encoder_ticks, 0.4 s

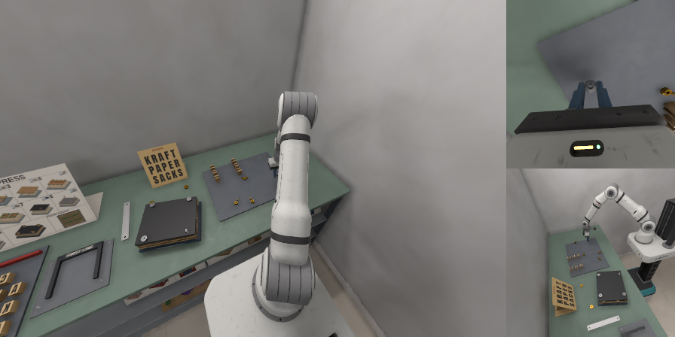R joints 31 46 99 0 34 -18, 536 -287 923, 0 0 -100, 22 97 0, 22. Torso joints 611. Base. Camera -3 116 1644, 64 -29 -71, -42 -91 0
2401,2575,3177,2043,2439,1847,22,611,0,0,2048

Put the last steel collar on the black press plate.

2302,2483,3336,2045,2375,1943,17,611,0,0,2048
